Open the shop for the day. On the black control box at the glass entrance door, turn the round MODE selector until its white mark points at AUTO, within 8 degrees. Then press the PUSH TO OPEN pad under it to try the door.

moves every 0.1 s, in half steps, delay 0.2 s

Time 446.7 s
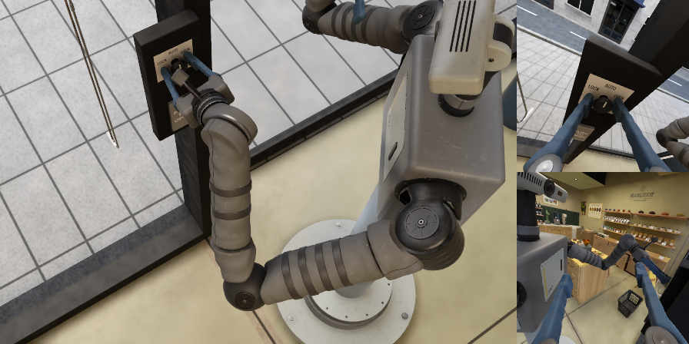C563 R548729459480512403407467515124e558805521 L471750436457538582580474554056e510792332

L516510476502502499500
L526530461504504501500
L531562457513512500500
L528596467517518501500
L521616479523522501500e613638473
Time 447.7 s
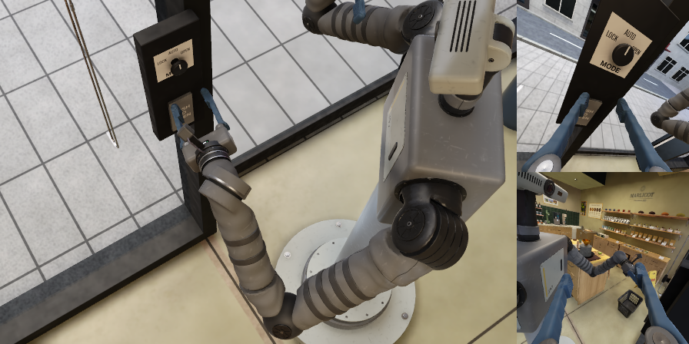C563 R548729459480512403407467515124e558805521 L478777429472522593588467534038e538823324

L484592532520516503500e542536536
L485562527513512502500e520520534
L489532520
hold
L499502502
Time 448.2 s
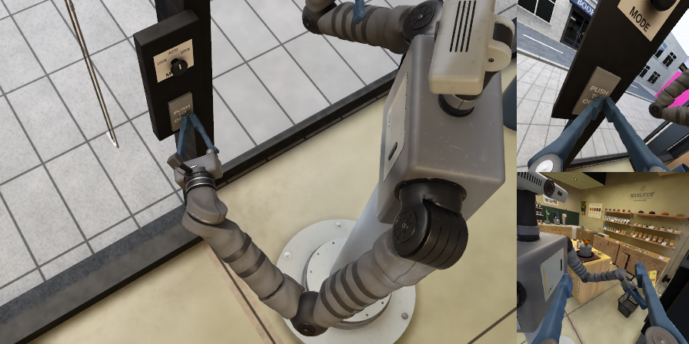C563 R548729459480512403407467515124e558805521 L475797434483508598592465518000e547831329

L500500500500500500500
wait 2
L496500507
L492500515
L489500518
L488500516
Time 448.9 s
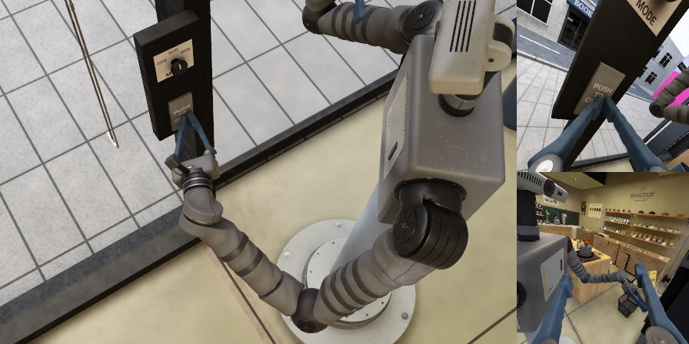C563 R548729459480512403407467515124e557805521 L474798436484507599592465517000e547831331

hold
hold
hold
L500502500498500499500
L519504467493500496500
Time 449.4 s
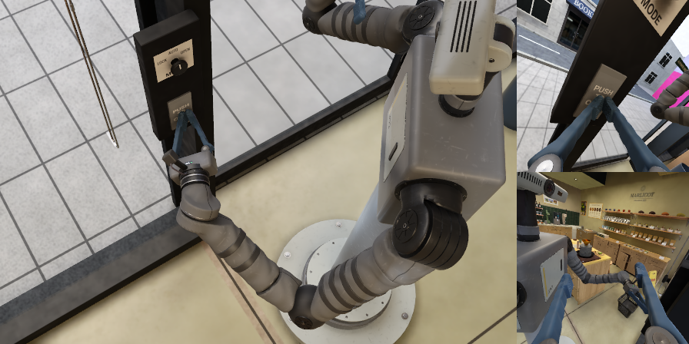C563 R548729459480512403407467515124e557805521 L473798438485507599592465517000e546831332

L546506430487500491540
L567508396484500488540
L572510391481500487540e548490394
L552510422486502489540
L530506460492502494540
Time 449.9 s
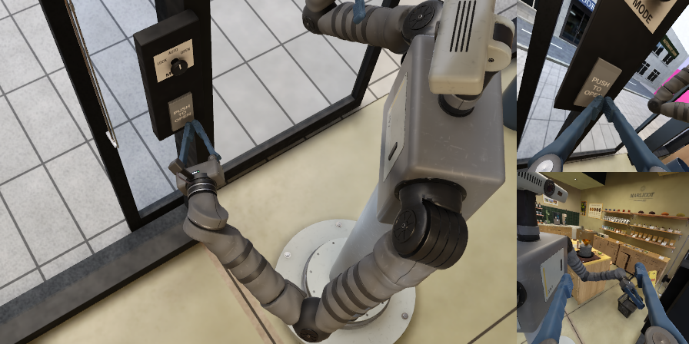C563 R548729459480512403407467515124e558805521 L481799426485515598590462520000e552830318

L511502488498502499540
L501500498500500500540
L500500500500500500540
L500500500500500500540
L500500500500500500528
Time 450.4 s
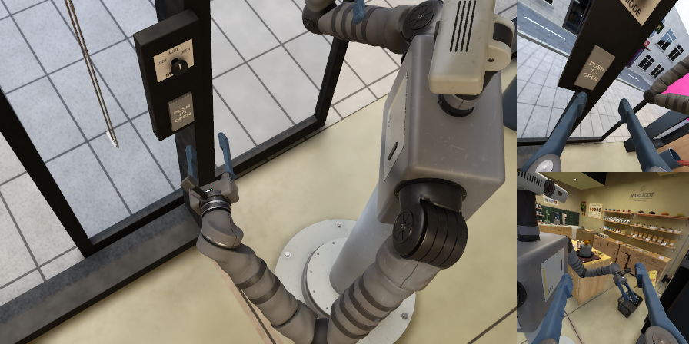C563 R548729459480512403407467515124e558805521 L486800419485520597589460522088e554829313

L500500500
hold
hold
hold
hold
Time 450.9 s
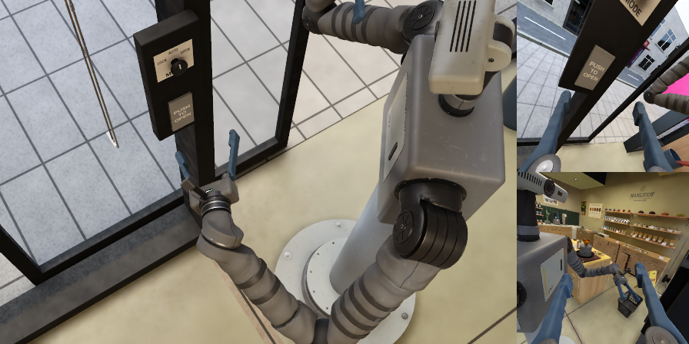C563 R548729459480512403407467515124e558805521 L486800419485520597589460522124e554829313

hold
hold
hold
hold
hold
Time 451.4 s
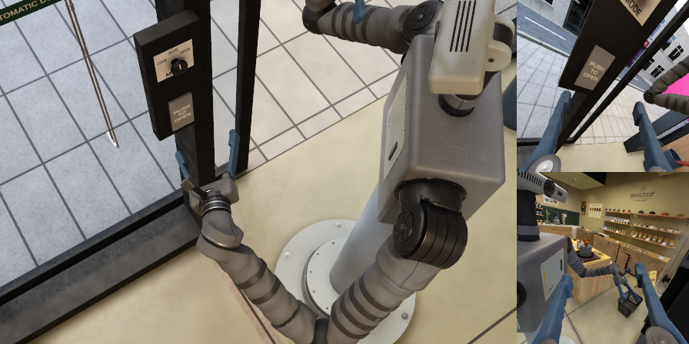C563 R548729459480512403407467515124e558805521 L486800419485520597589460522124e554829313

hold
hold
hold
hold
hold
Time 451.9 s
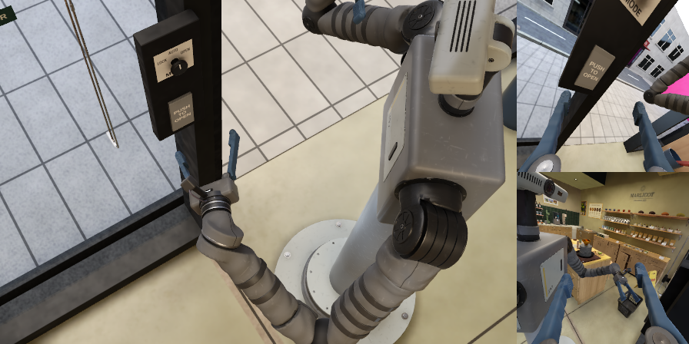C563 R548729459480512403407467515124e558805521 L486800419485520597589460522124e554829313

hold
hold
hold
hold
hold
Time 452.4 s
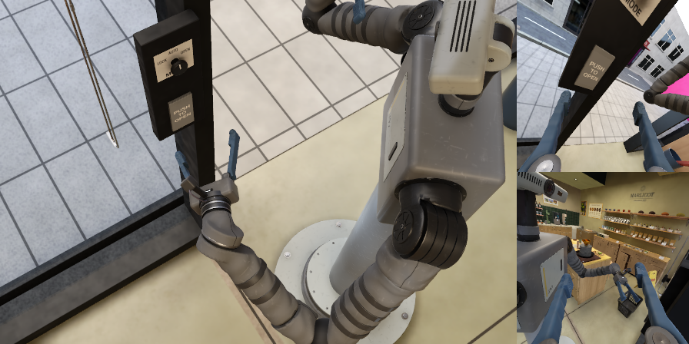C563 R548729459480512403407467515124e558805521 L486800419485520597589460522124e554829313

done
